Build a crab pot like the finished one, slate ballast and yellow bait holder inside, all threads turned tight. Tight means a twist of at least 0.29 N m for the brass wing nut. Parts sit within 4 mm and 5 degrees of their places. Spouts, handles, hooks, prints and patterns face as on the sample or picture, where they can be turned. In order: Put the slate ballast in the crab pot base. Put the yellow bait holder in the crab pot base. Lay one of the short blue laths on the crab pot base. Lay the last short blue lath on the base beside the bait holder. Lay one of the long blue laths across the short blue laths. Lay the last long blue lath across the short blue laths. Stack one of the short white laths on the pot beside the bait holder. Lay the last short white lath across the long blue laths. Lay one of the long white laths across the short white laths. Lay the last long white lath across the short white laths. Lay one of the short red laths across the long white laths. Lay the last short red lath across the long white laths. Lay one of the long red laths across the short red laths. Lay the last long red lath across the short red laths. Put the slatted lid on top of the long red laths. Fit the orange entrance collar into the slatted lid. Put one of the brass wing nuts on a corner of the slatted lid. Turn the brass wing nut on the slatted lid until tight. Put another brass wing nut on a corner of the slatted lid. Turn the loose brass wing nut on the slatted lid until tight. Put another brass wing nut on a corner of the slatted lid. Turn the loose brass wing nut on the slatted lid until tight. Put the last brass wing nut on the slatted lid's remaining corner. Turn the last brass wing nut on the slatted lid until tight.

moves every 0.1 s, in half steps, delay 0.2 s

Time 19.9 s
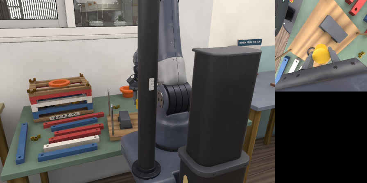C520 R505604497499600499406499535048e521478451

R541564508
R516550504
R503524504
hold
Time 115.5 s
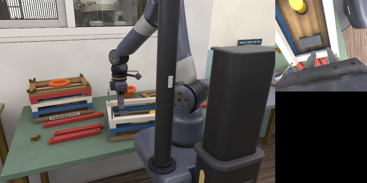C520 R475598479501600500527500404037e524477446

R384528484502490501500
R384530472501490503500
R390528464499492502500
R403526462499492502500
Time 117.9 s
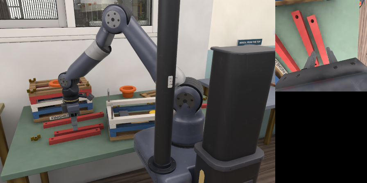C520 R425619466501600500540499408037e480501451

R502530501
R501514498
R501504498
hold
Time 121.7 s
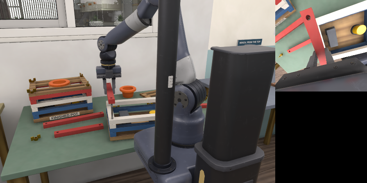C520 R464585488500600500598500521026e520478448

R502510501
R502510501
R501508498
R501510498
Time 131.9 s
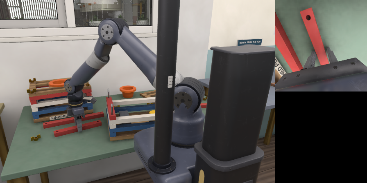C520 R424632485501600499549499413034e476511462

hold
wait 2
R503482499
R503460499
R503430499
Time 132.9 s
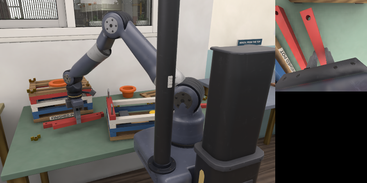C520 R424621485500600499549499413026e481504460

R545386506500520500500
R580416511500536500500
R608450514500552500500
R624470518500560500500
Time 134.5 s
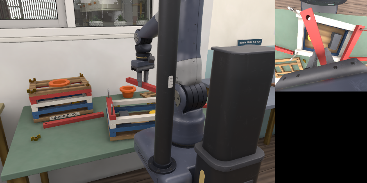C520 R507578498500600499422499438026e540474436

R598520516501546498500
R561532510501530498500
R527536505
R507524504500502500500
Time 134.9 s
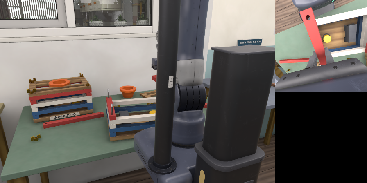C520 R531579502499600500404499473026e542474434

hold
hold
hold
hold
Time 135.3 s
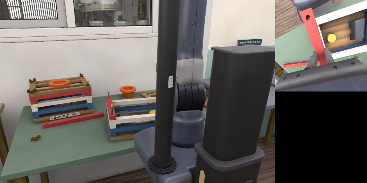C520 R534584503500600500402500479026e542474437

hold
R500500500
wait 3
R500502500
R500506500
R499510497
R501510498500502500500
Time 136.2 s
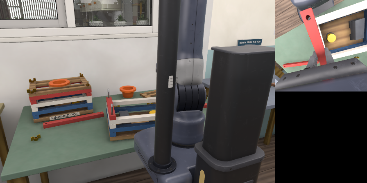C520 R534585503500600500402500479026e542474438

R500510500
R500510500
R501512498
R501512498
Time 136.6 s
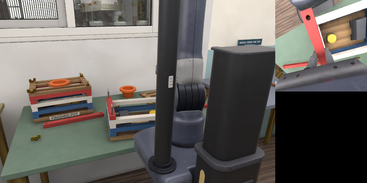C520 R534587503500600500402500480026e542474439

R500510500
R502510501
R502510501
R500506500
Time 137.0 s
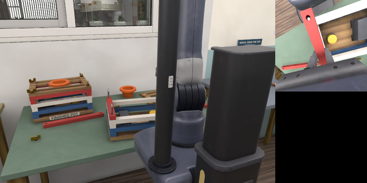C520 R534590503500600500402500480026e542474441

hold
hold
R500514500
R502532501
R502548501
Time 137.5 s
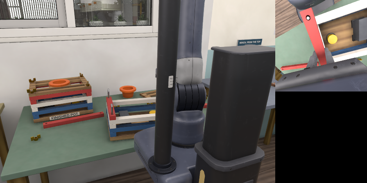C520 R534591503500600500402500479026e541474443

R501556498
R501546498
R501530498500498500511
R502514501
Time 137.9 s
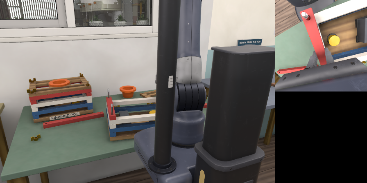C520 R534600503500600500402500480026e540476451

hold
hold
hold
hold
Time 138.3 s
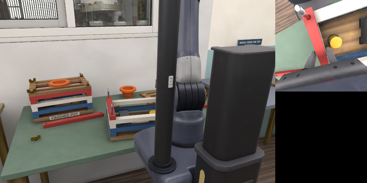C520 R534605503500600499402500479037e540477456

R500484500
R502464501500498500500
R512442511500490500500
R527430526500478500503
R551452552500458500500
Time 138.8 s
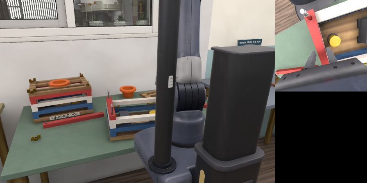C520 R534600503500600500403500477037e540476452

R573488575500440500503
R585514586498432499500
R587524587501430498500
R585530586501430498500
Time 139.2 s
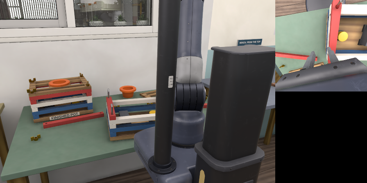C520 R546592516499600499416499445042e543476452

R585532586501428498503
R585532586500428500500
R585532586500430500500
R579530581503436499500
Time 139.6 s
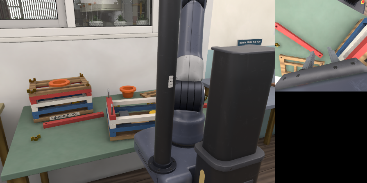C520 R564598535499600499455499411045e550483471

R568526568503444499500
R551518550501458498500
R532512533501472498503
R515504515
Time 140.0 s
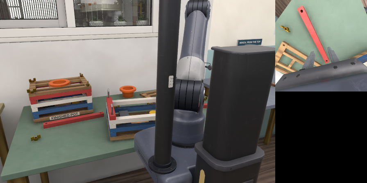C520 R579603552499600499499499400045e560494486

hold
hold
hold
hold
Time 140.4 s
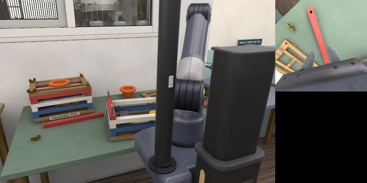C520 R582604555500600499507499400048e562498490

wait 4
R499498497
hold
hold
hold
R501518498
R500540500
R498566499
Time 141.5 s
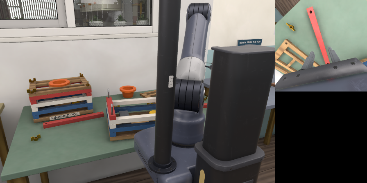C520 R582604555500600499507499400048e562497490

R498584499500498500500
R501588498
R501578498
R500558500
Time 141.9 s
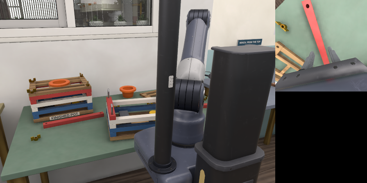C520 R582620555500600499508499400048e564503495

R498540499
R499520497
hold
hold
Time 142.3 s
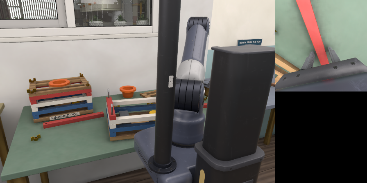C520 R582631555500600499508499400048e566511501

R500498500502500501460
R500498500502500501460
R501498498500500500460
R499498497500500500463
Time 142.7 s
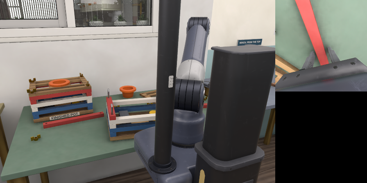C520 R582632555499600500508500400042e566511501

hold
hold
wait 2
R498480499
R494458499
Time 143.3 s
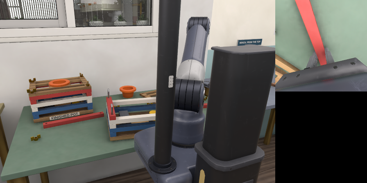C520 R582632555499600500508500400026e566511501

R473432499
R446418499500498500500
R412418499500496500500
R390430498500496500500
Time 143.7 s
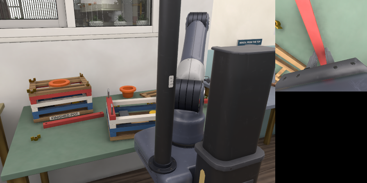C520 R578622555499600500508500400026e563506498

R379440497500496500500
R378444494500494500500
R377444484499494502500
R382444476499496502500
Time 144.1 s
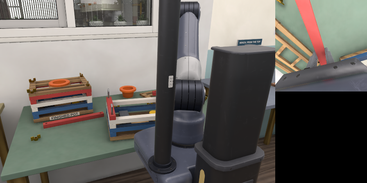C520 R558609554500600500510500401026e551496491

R383442465499496502500
R387442453499494502500
R393444441500494500500
R398442432500496500500
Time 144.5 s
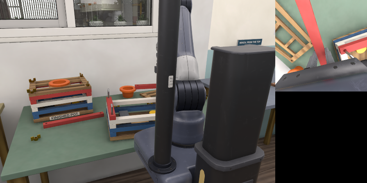C520 R529595548500600500515500401026e539489481

R402442425499496502500
R406448421499494502500
R410464423
R421482431499496502500
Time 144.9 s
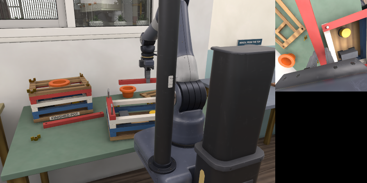C520 R508583532500600500518500402026e532482467

R451508456
R478526482
R495524497
R501508498
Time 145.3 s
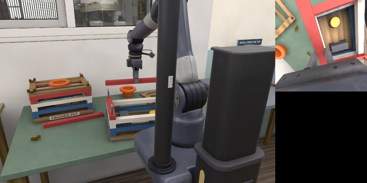C520 R494582520500600500521500402026e529479457

R503500499
hold
hold
hold
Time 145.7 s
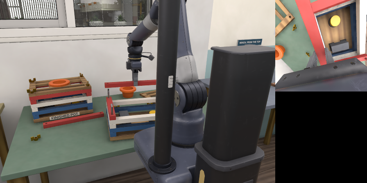C520 R494584520500600500521500402026e528479459

R503498499
R504498500
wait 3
R500502500
R500506500500498500500
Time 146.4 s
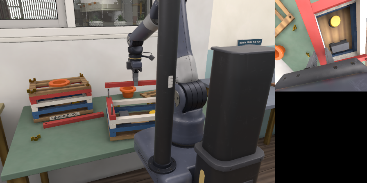C520 R494584520500600500521500402026e528479459

R503508499
R503510499
R501510498
R500510500
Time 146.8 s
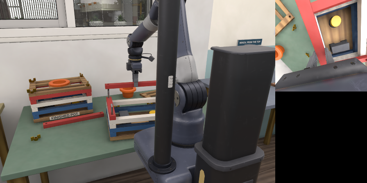C520 R494586520500600499522500402026e528480460

R500510500
R503510499
R503510499
R503510499
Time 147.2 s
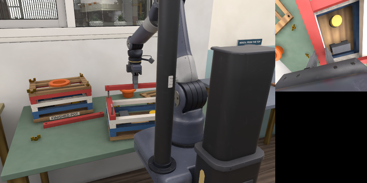C520 R494588520500600500522500402026e527480461

R501508498
R501504498
hold
hold
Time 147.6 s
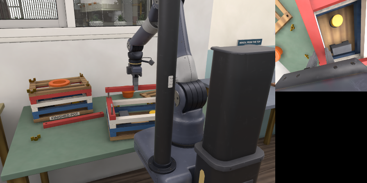C520 R494591520500600500522500402026e526481462

hold
R502508501
R502520501
R501528498
R501532498500502500500
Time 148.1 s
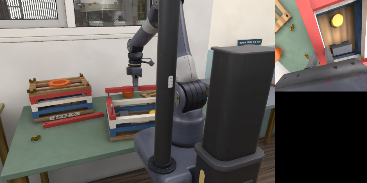C520 R494592520500600500522500402026e526481463

R500526500
R502518501500500500511
R503508499
hold
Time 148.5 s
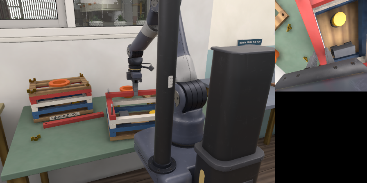C520 R494598520500600499521499402026e524483466

hold
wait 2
R500480500
R496458498
R480434496500498500500
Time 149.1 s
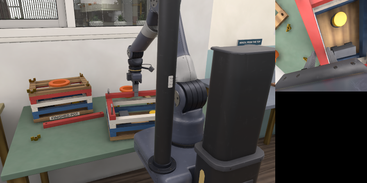C520 R494599520500600499521499402037e524483467

R454422493500496500503
R416440487500492500500
R385470482500490500500
R370494481500490500500
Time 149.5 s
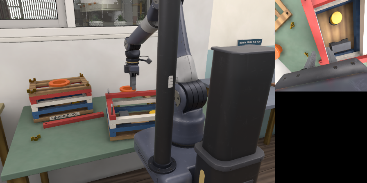C520 R491589519500600499522500402037e525480461

R366504479500490500504
R368508480499488502500
R368508480499488502500
R367506481499488502500
